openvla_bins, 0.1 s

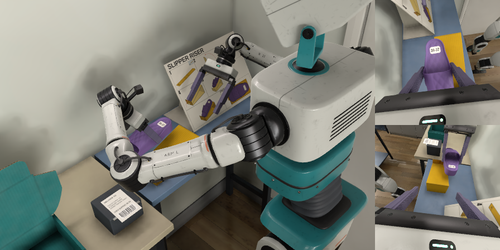R 59 -79 1423, -46 89 4, -70 -39 59, 126. L -137 34 1362, 40 46 79, 70 41 -59, 83. Base. Camera 964, -6 -80 -60

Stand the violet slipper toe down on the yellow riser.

128 128 128 128 128 128 251 143 129 129 136 133 122 163 128 128 128
